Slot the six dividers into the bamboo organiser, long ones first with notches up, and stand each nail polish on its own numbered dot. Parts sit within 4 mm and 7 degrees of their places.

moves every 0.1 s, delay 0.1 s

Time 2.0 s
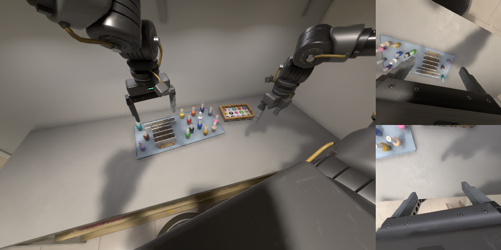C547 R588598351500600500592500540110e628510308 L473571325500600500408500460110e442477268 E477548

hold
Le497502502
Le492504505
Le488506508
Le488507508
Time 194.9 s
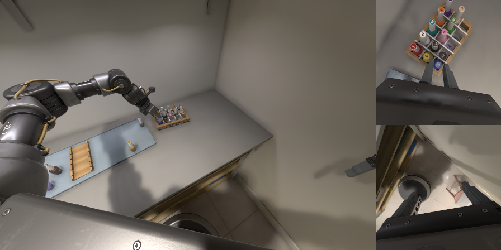C547 R641596283500600500599500484110e651510225 L455624383530590532573500432024e386554323 E510548

L455491471500492500500
L452498469499491500500
L453503469499491500500
L454504469500491500500
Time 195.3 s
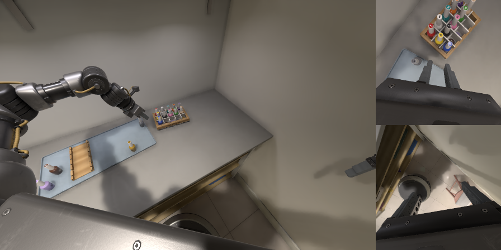C547 R641596283500600500599500484110e651510225 L438619372526590535580500440030e371552312 E510548

L454504470500491500500
L453503470500490500500
L452504469499490500500
L453504469499490500500
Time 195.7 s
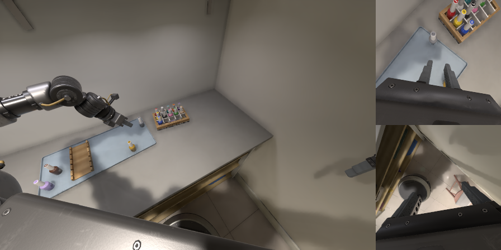C547 R641596283500600500599500484110e651510225 L418621359521590539588500452030e357552294 E510548

L454503469500490500500
L454503469500490500500
L453504469500490500500
L453504469500490500500
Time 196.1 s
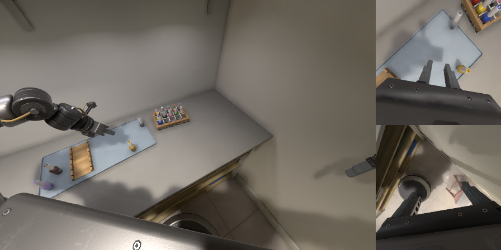C547 R641596283500600500599500484110e651510225 L399622346515590541594500465030e347551273 E510548

L453504469500490500500
L453504469500490500500e492495449
L452504469500490500500e495497450
L453503469500490500500e499496453
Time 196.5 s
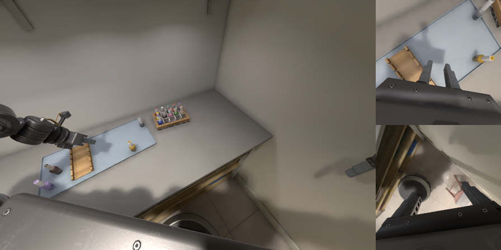C547 R641596283500600500599500484110e651510225 L379624333509590543598500479030e342548252 E510548

L453503469500490500500e501496454
L453504469500491500500
L454503470500491500500
L455503470499492500500
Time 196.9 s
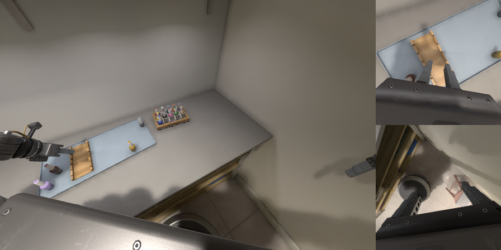C547 R641596283500600500599500484110e651510225 L360625320503590544600500493030e343546232 E510548

L464503476500493500500
L474502483500495500500
L484501490500497501500
L491501494
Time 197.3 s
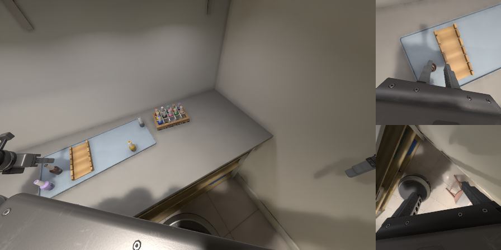C547 R641596283500600500599500484110e651510225 L344626310499590544600499503030e345544221 E510548

hold
L499502500
hold
L500501500
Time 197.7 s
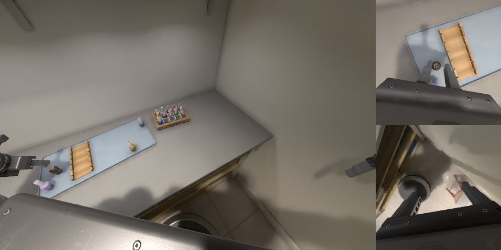C547 R641596283500600500599500484110e651510225 L342627308498590544600500504030e345544220 E510548

hold
hold
L500505500e500506501
L499511500
L499516500
